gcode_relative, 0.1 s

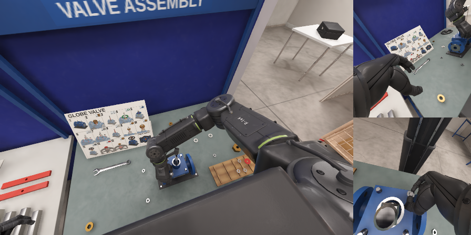R 281 -47 134, 12 -35 -93, -91 33 -25, 7, tips 15 25 90, 15 51 92, 6 37 56, -8 35 49, -18 34 45. L 225 445 260, 0 -40 -92, -93 34 -14, 47, tips 13 -10 104, 20 -69 105, 5 -69 105, -8 -34 55, -18 -33 50. Base. Head -18 53. Camera 122 -20 803, 57 -19 -80, -31 -95 0

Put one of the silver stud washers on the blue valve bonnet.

T1 G91 G1 X-0.9 Y0.5 Z-0.4 A1.4 B2.6 C-0.1 S0.0
T1 M100 (thumb) 0.0 1.0 -1.0
T1 M100 (middle) 0.0 1.1 -1.8
T1 M100 (ring) 0.1 0.9 -1.3
T2 G91 G1 X0.0 Y0.0 Z0.0 A0.0 B0.0 C0.0 S46.3
